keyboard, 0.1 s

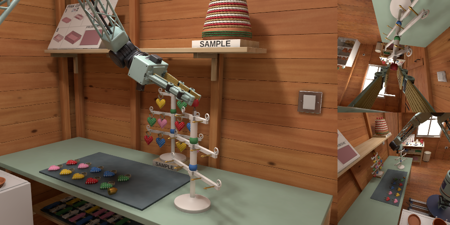R 75 128 1031, 74 43 -52, 58 -1 81, 27. Base. Camera 510, 0 17 99, 100 -1 0

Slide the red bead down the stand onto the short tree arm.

> f5 x12
